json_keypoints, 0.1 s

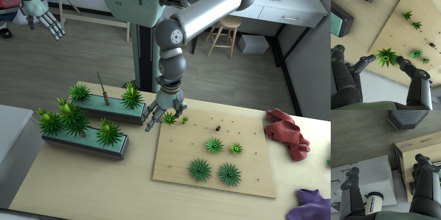R 371 -318 252, 0 0 -100, 0 100 0, 126, tips 0 -75 145, 23 74 147, 0 74 147, -23 74 147. L 591 357 220, 11 9 -99, -66 75 0, 48, tips 0 34 145, 23 -93 136, 0 -32 146, -23 -92 137. Base. Camera 941 411 805, -54 -11 -84, -31 95 8
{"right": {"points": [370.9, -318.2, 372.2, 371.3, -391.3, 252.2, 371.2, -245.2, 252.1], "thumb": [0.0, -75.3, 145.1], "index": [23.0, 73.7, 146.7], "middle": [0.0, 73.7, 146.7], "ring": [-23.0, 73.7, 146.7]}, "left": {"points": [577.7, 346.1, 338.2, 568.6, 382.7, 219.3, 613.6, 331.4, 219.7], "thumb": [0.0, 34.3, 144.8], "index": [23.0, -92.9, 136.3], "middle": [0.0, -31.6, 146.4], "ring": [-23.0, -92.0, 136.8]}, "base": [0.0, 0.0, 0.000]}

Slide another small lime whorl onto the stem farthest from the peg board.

{"right": {"points": [370.8, -318.6, 371.9, 371.2, -391.5, 251.8, 371.2, -245.4, 252.0], "index": [23.0, 73.6, 146.8], "middle": [0.0, 73.6, 146.8], "ring": [-23.0, 73.6, 146.8]}, "left": {"points": [586.7, 298.7, 378.5, 586.2, 330.1, 259.6, 616.2, 286.0, 259.9], "thumb": [0.0, 32.3, 144.2], "index": [23.0, -92.6, 136.5], "middle": [0.0, -27.0, 145.6], "ring": [-23.0, -92.1, 136.7]}, "base": [-0.1, -0.1, 0.000]}
